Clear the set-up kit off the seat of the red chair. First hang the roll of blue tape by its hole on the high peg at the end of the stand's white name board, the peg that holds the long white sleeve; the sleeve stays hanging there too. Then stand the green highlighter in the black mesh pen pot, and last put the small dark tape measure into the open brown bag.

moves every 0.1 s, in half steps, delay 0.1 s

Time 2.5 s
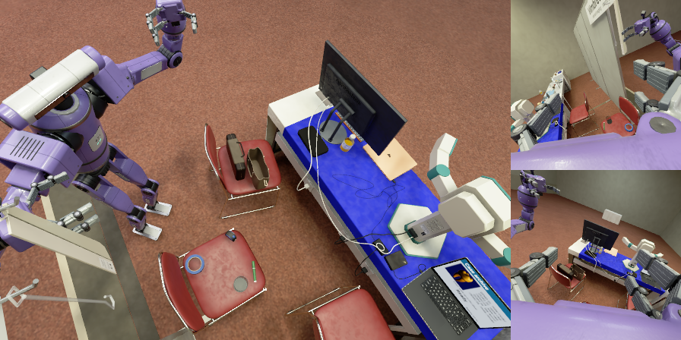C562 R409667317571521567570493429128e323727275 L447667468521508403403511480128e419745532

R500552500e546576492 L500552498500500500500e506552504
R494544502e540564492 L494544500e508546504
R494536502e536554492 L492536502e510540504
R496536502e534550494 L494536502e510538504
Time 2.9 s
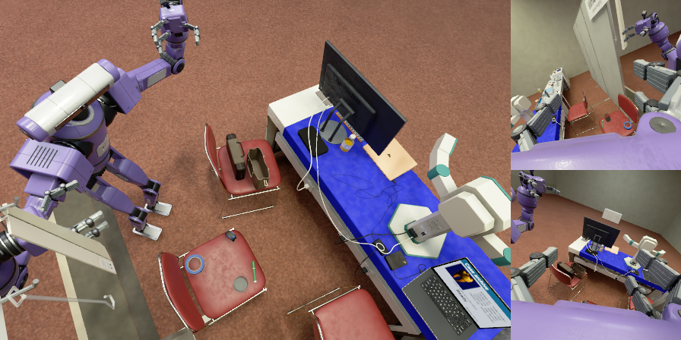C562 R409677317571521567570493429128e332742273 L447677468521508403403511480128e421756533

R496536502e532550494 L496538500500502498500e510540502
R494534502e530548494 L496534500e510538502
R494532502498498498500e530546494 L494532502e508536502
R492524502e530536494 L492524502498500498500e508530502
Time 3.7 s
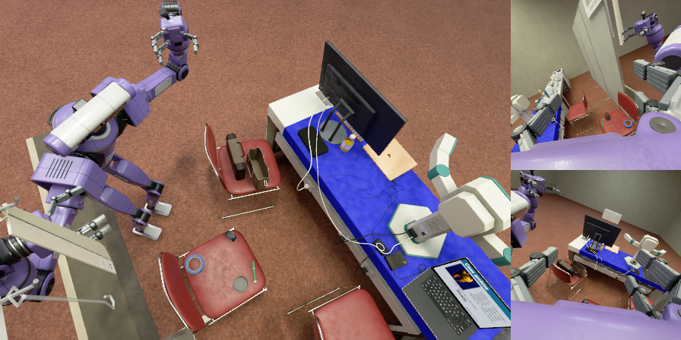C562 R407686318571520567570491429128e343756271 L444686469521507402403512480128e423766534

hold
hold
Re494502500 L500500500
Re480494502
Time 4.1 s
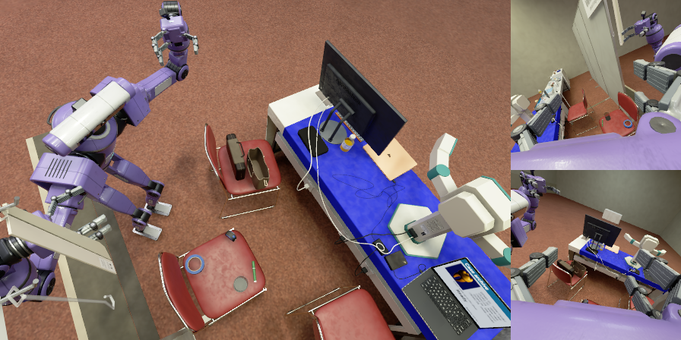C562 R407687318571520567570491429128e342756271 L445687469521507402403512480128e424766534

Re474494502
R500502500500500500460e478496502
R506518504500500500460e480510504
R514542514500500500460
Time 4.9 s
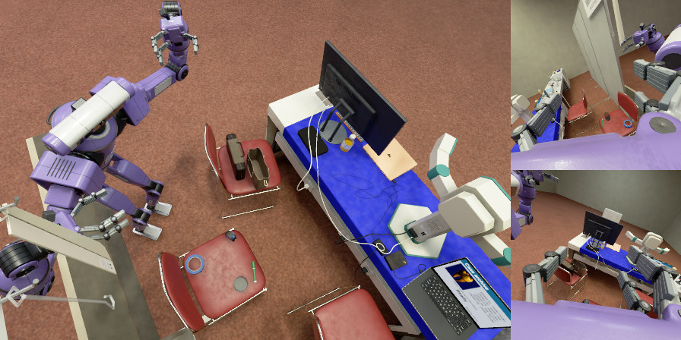C562 R415709325571519567570490429084e335773275 L445687468521507402403512480128e423766534

R568604524502506492461
R584596515504510486500
R598586509506512482500e502570532
R608574503506514480500e514562528
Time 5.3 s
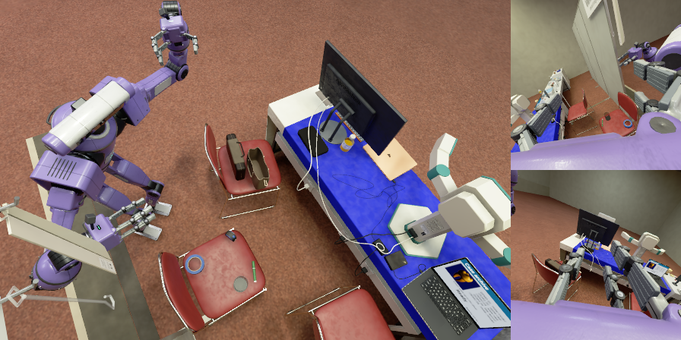C562 R433730329577509563564486424045e334791283 L445687469521507402403512480128e423766534

R614564495506516478500
R618558491506518476500
R620556489508520474500
R620554485510522474500
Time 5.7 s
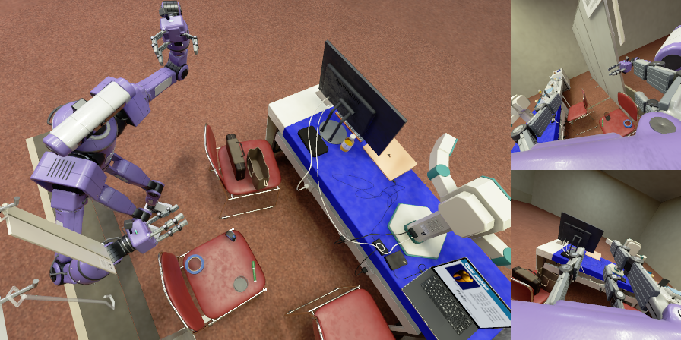C562 R459743328584491554551479417045e345805291 L444687468521507402403512480128e424766534

R618558481512526476500e573586578
R616562479516528480500e575586595
R614566477520532482500
R610572471524534484500
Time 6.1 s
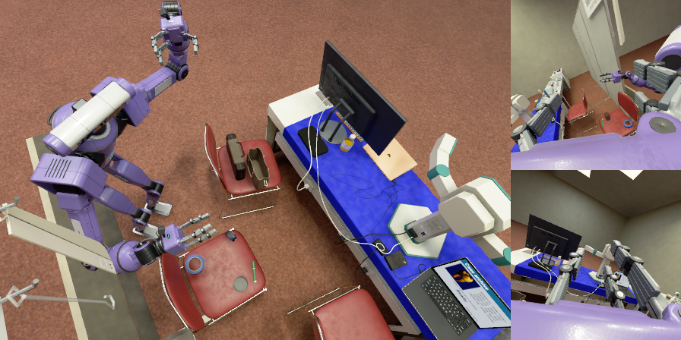C562 R485756323589470534530483406045e361823310 L445687468521507402403512480128e423766534

R600580467528536488500
R590580465532538492500
R578580463536538496500e553534610
R568580464538538498500e549520592
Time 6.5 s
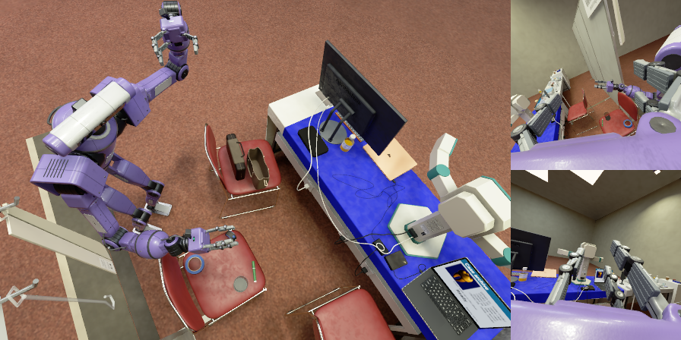C562 R504772316591459500503505400045e373832332 L445687468521507402403512480128e423766534

R562580462538536500500e549510580
R556578460536536500500e555502576
R554580464538534502500e558496568
R552578466538534502500e564488562
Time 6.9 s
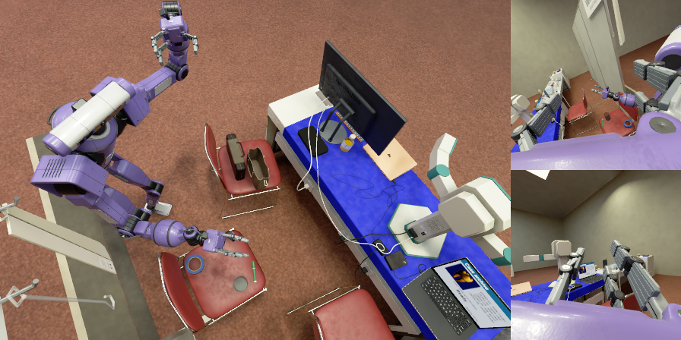C562 R517789308586463465477533408045e383832345 L445687468521507402403512480128e423766534

R546566470532530502500e562484554
R536552476524522502500e552482542
R522534484516514502500e534488528
Re516494514
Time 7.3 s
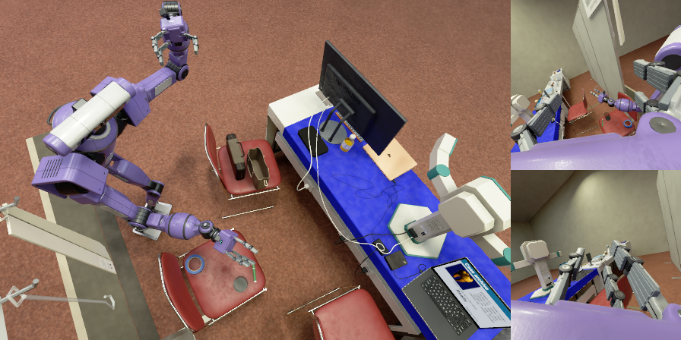C562 R524800303578471445463549421045e394829352 L445687469521507402403512480128e423766534

R502504500504502502500
hold
hold
hold
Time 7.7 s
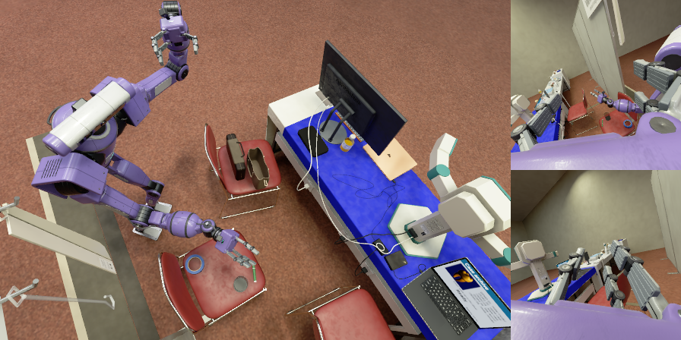C562 R525800303578472444462550422045e395829354 L445687469521507402403512480128e424766534

hold
R500502498
R494508486504504500500
R478528456514516500500
R453560422528530502500e500502518
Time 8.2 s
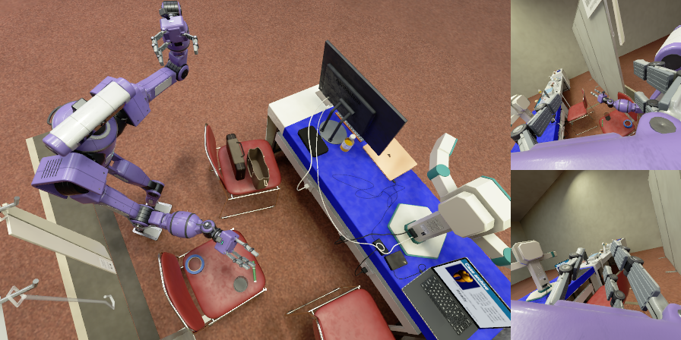C562 R522803298575475438458554427045e395829355 L445687469521507402403512480128e424766534

R427600396542542506500e500502528
R397648391554554512500e502500542
R367696411566562520500e502498554
R342740451578564527500
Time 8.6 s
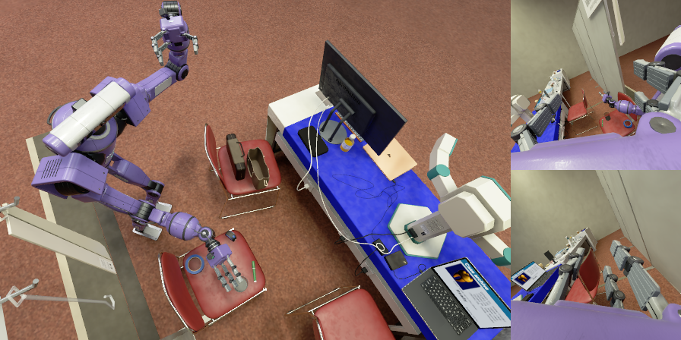C562 R500835276545511412432569474045e394829363 L445687468521507402403512480128e424766534

R324762509586560533500
R320762571590554537500
R329740625590546537500e502490558
R351698659586538535500e504488554
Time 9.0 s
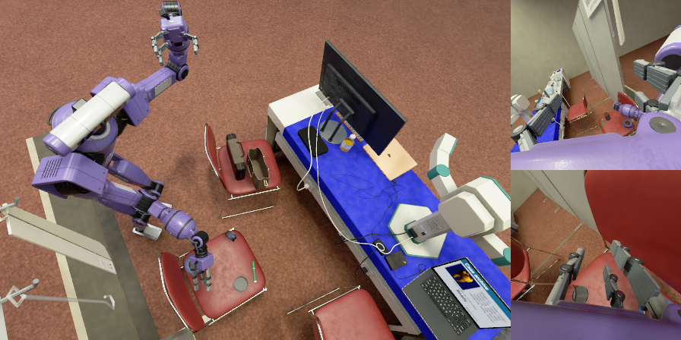C562 R461891288500573431421542544045e393828377 L445687468521507402403512480128e423766534

R379648663576528529500e504490544
R411600641560520522500e502492532
R445556598540512514500e502494518
R474524548520506508500
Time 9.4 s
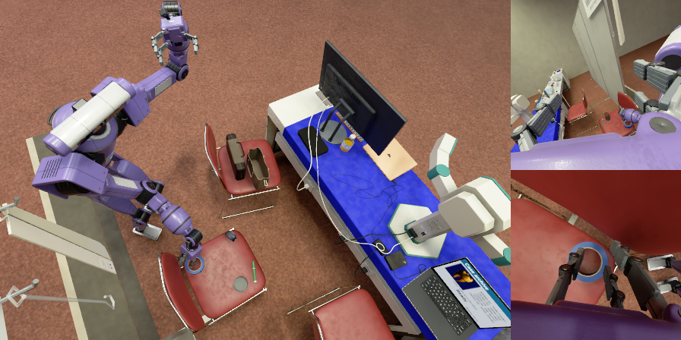C562 R441915318479593471426504567045e392827385 L445687469521507402403512480128e424766534

R494506514508502504500
hold
hold
R500500500
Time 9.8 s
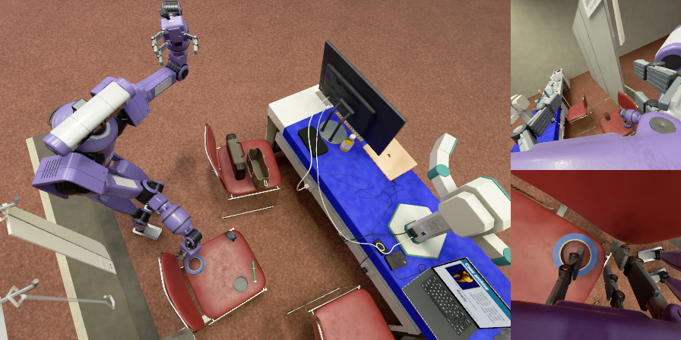C562 R440916320477594475426500567045e393827384 L445687469521507402403512480128e424766534

R502510504
R506530510e494508480
R506544512e492512470
R504550510
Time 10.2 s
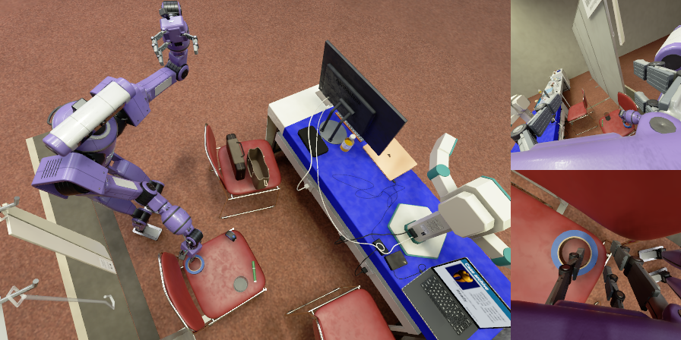C562 R441922322476594474426500567045e392828381 L445687469521507402403512480128e424766534

R504546508
R502540504
R500532502
R500524500
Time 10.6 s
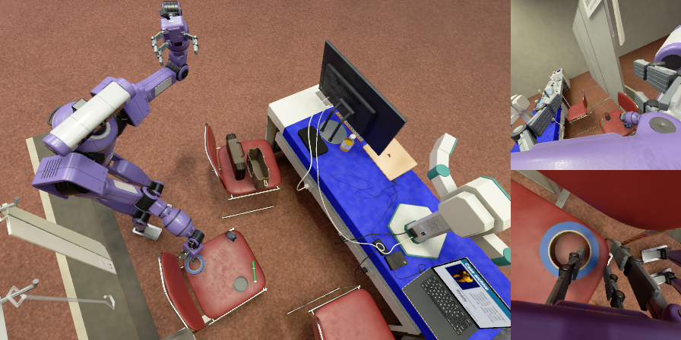C562 R441931323476594474426500567045e394828375 L445687469521507402403512480128e424766534

R500514500
hold
hold
R500502500500500500460
R500504500500500500460
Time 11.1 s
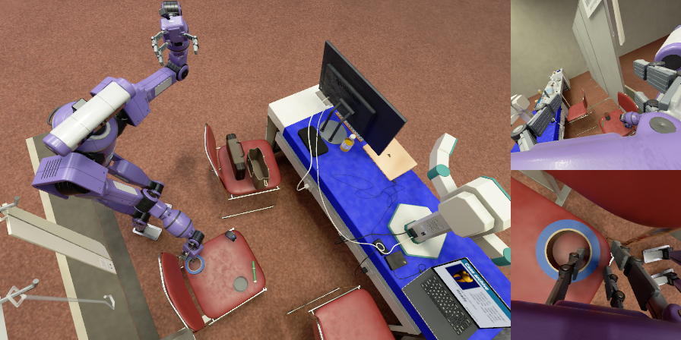C562 R441933323477594475426500567045e394828373 L445687469521507402403512480128e424766534

R502502500500500500460
hold
R500500500500500500460
R498500500500500500472
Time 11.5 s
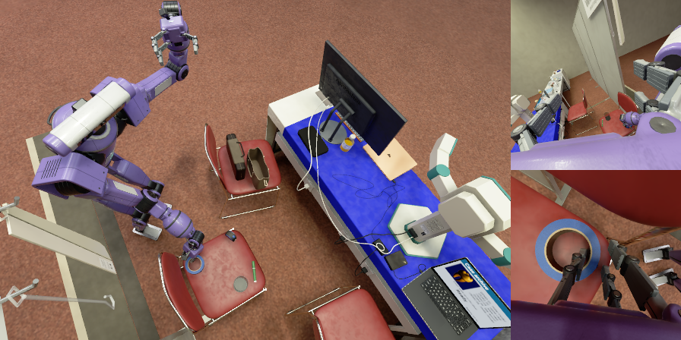C562 R442933323477594475426500567019e395828373 L445687469521507402403512480128e424766534

hold
hold
R506472502500500498500
R512442504
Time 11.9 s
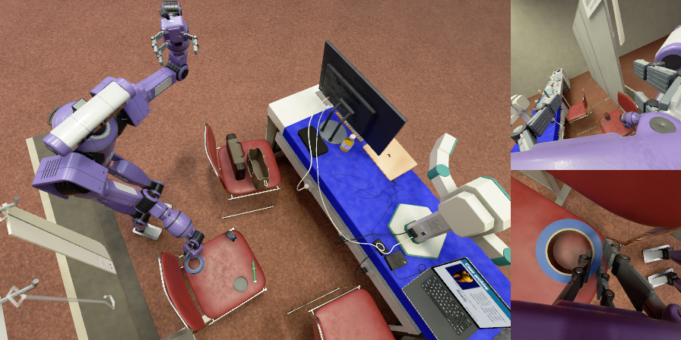C562 R441932323477594475426500567015e394829375 L445687468521507402403512480128e424766534

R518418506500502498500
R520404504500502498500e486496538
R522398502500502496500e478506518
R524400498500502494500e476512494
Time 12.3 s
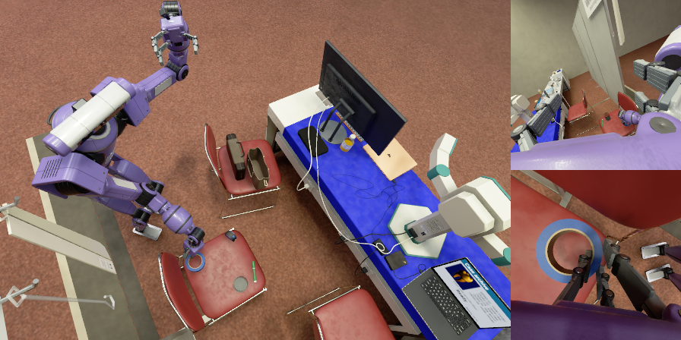C562 R446913324480595476427502568015e390828383 L445687469521507402403512480128e424766534

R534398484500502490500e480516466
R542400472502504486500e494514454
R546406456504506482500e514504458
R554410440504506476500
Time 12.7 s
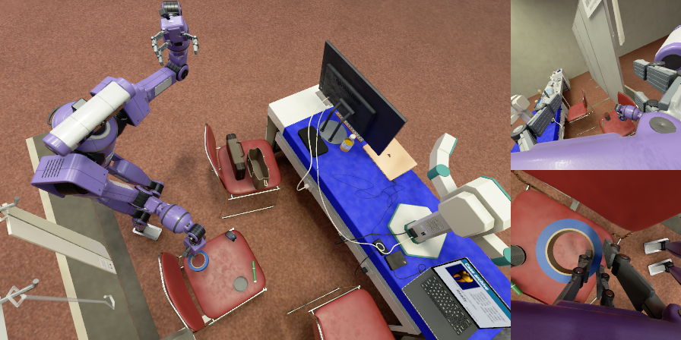C562 R453891320488597477429508570015e388831376 L445687469521507402403512480128e424766534

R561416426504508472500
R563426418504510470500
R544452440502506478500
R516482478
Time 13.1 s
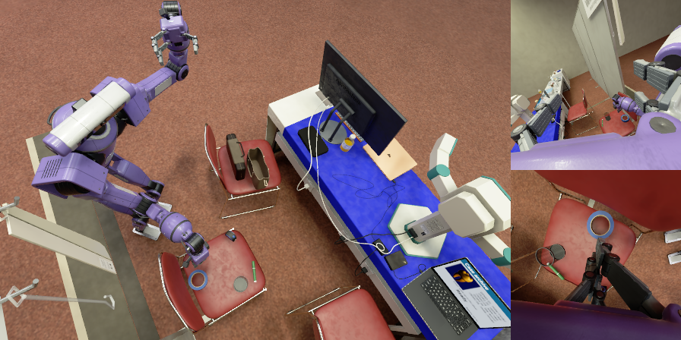C562 R466873304508598480436520574000e396828366 L445687468521507402403512480128e424766534

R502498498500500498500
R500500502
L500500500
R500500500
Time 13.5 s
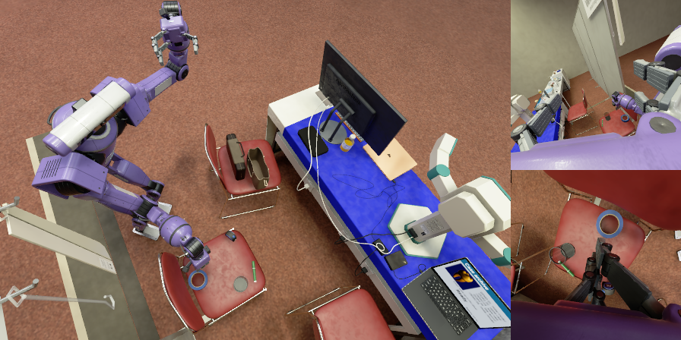C562 R467873303509598480437521574000e396828366 L445687469521507402403512480128e424766534

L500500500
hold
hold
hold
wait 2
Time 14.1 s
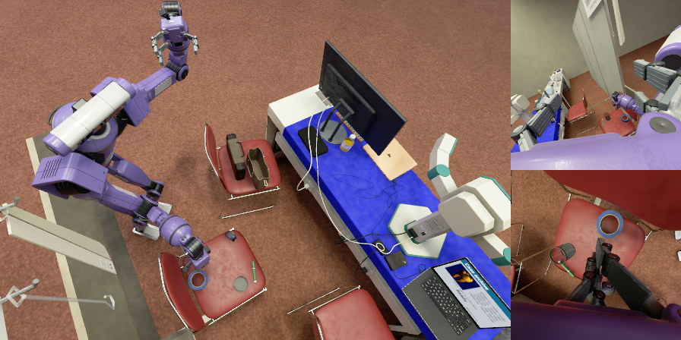C562 R467872303509598480437521574000e396828366 L445687469521507402403512480128e424766534

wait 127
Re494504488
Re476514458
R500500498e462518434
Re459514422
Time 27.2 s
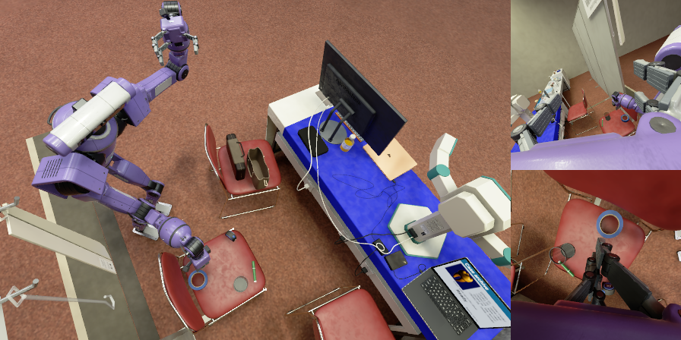C562 R467872303509597480437521574000e391831358 L445687469521507402403512480128e424766534

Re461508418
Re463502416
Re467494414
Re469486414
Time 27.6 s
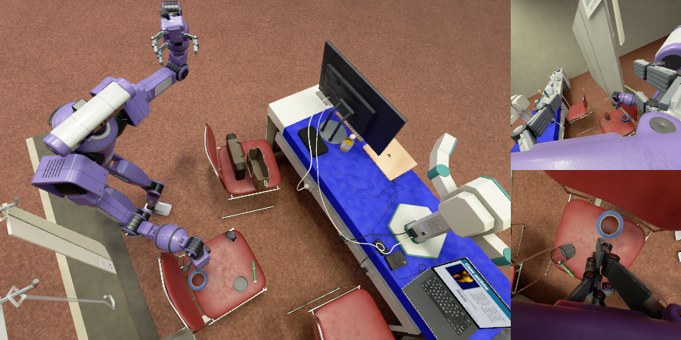C562 R467872303509597479437522574000e383831340 L445687469521507402403512480128e424766534

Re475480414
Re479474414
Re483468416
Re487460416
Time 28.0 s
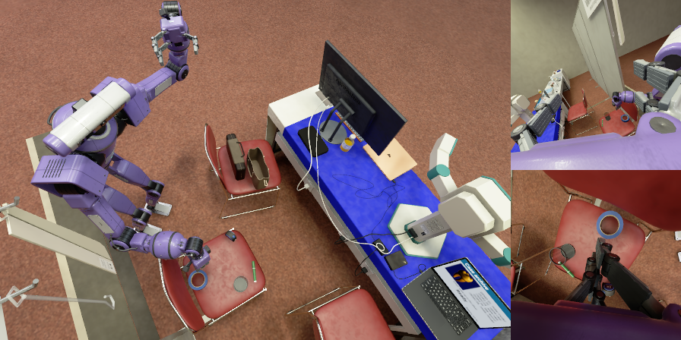C562 R467873303509597479437522574000e379826321 L445687469521507402403512480128e424766534

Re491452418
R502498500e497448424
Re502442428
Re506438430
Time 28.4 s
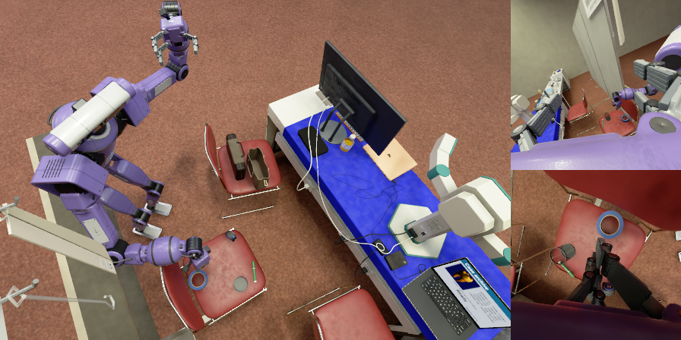C562 R467873303509597479437522574000e378815305 L445687469521507402403512480128e424766534

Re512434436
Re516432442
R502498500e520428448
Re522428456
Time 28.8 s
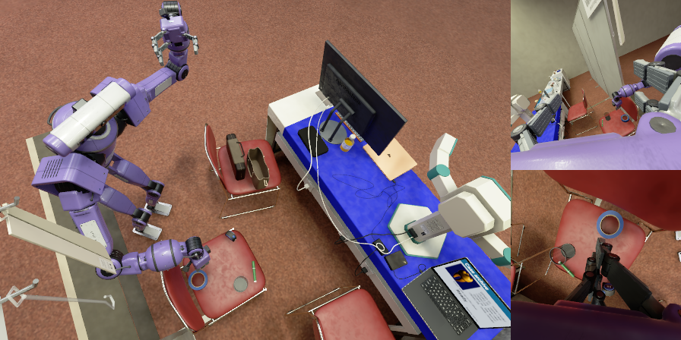C562 R467873303509597479437522574000e382800292 L445687468521507402403512480128e424766534

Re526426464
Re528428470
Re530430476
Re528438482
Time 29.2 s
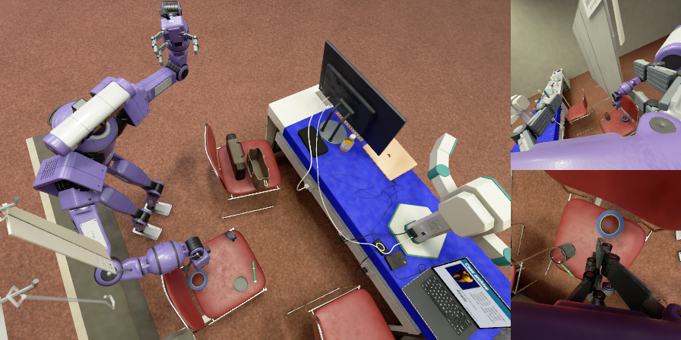C562 R467873303509597480437522574000e388784285 L445687468521507402403512480128e424766534

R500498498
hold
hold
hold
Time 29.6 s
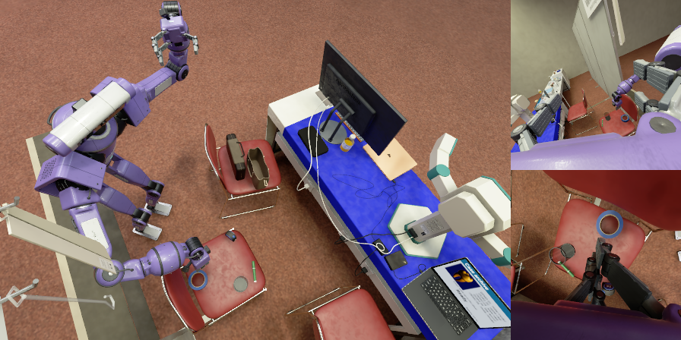C562 R467873303509598480437521574000e390780284 L445687468521507402403512480128e424766534

hold
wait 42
R498512502e496516500 L502510500e502510500
R496530502e488550502 L506528498500500502500e504526500
R494546502502500502500e482576504 L506542498e504540500
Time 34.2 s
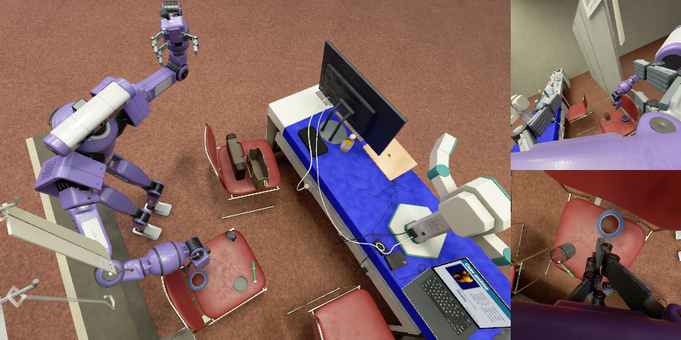C562 R467875303509598480437521574000e389785284 L445689468521507402403512480128e424769534

R498546500e484580506 L500544500e506544498
R502540498e486574506 L496540500e506542498
R504530498498500498500e490564504 L496532502e506534500
R506512498e490548504 L496516502500500498500e506518502
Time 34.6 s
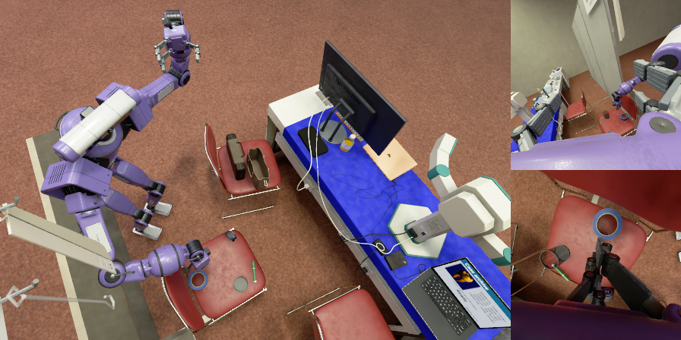C562 R467885303509598481436520575000e386802286 L445698468521507402403511480128e425779533

Re492526504
hold
hold
hold
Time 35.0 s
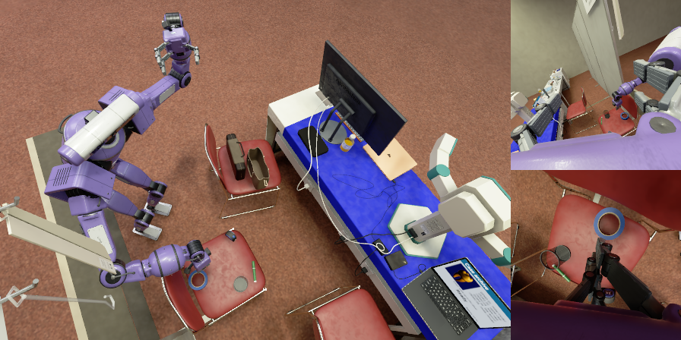C562 R467885303509598481437521574000e385805286 L445699469521507402403512480128e425779534

L500502500
hold
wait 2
R500502502
R498506508502498500500
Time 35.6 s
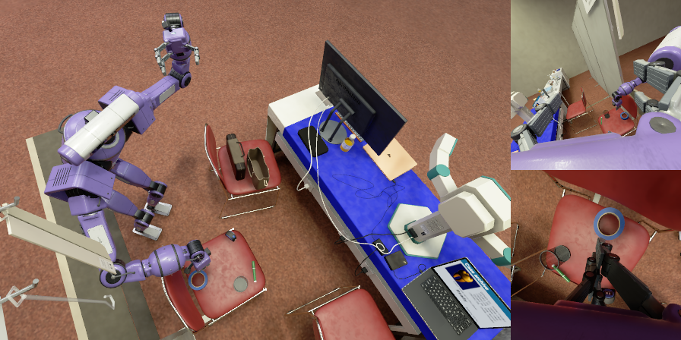C562 R467885303509598480437521574000e385805286 L445699469521507402403512480128e425779534

R496516520504498504500e508500504
R494526532506496506500e518498506
R490534540508494508500e522498508
R486542548510494510500e528498510
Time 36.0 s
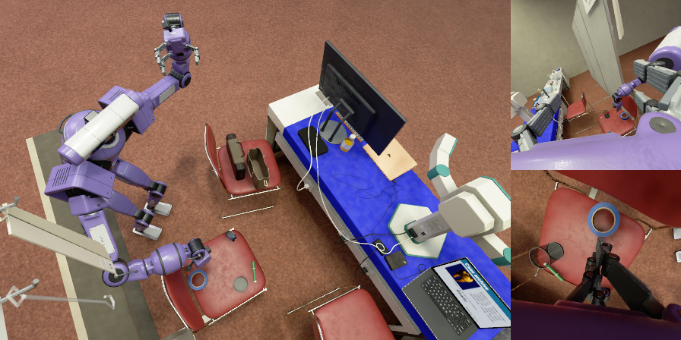C562 R466891309506599485433515573000e388805288 L445699469521507402403512480128e425779534

R480548554510494512500e534496514
R474550556510494516500e538494516
R470552556510494516500e542492518
R466554550508494516500e542490518
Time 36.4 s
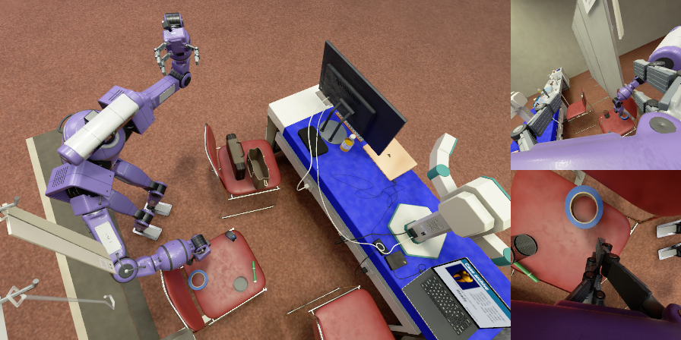C562 R460902322495600492429502571000e396804291 L445699468521507402403512480128e425779534

R464550540508496518500e544488520
R462548530506498518500e546486520
R462544514502498516500e546480520
R464538502498500514500e546478522
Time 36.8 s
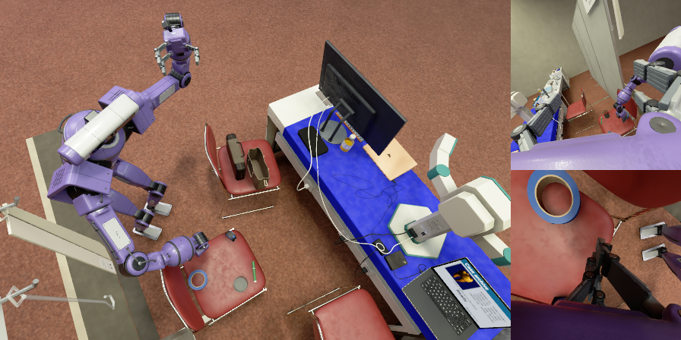C562 R452914329482598496428490569000e407801296 L445699469521507402403512480128e425779534

R472530486496502512500e544476522
R476526474494504512500e542476522
R484518460490506508500e542474522
R492512452488506506500e538472520
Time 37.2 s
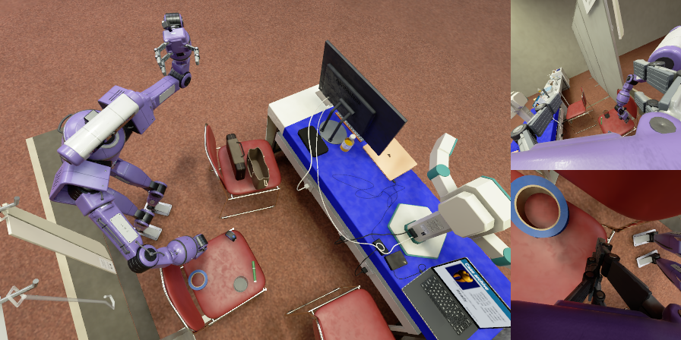C562 R446920323474596491431488571000e416796300 L445699468521507402403512480128e425779534

R500504446488506504500e534474518
R504500444488506500500e530474516
R510496446488504498500e526474516
R512492450488504500500e522480514
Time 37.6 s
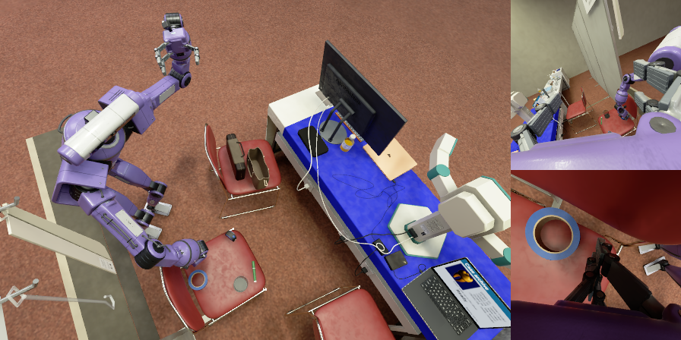C562 R447920311473595484434494575000e423790304 L445699468521507402403512480128e425779534

R512490458490504498500e520482512
R510492468492502498500e514486510
R508494478494502498500e508492506
R502498488e504496502
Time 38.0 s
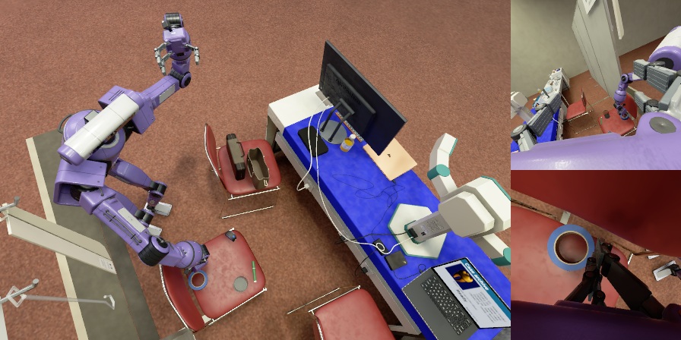C562 R449918303474594479436500577000e426787306 L445699469521507402403512480128e425779534

hold
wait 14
R500500500500500500540
R500500500500500500540
R500500500500500500540
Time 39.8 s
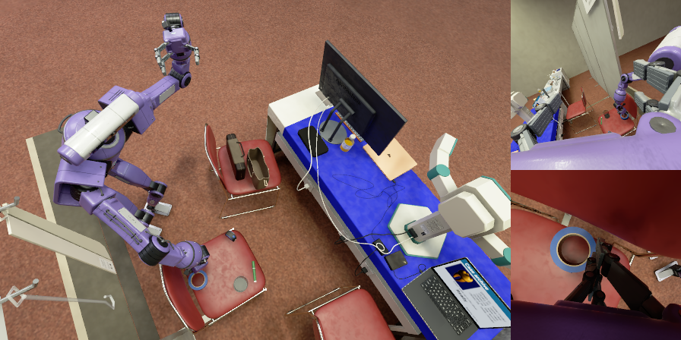C562 R449918303474594478436500577000e426786306 L445699469521507402403512480128e425779534

R500500500500500500540
R500500500500500500540
R500500500500500500535
hold
